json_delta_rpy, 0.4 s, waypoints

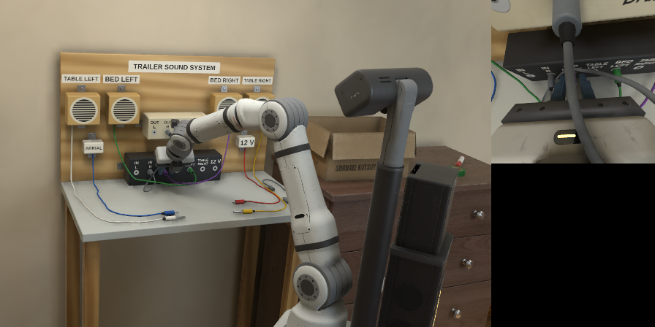R 673 -275 55, 53 -46 -71, -66 -75 0, 26. Base. Camera -257 1293 686, 37 -88 -31, -91 -41 9

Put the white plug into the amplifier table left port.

{"arm": {"position": {"x": -35.7, "y": 38.6, "z": 41.4}, "rotation": {"roll": 0.0, "pitch": 0.0, "yaw": -8.7}}, "base": {"forward": 0.1, "left": 0.0, "turn_left": 0.0}}
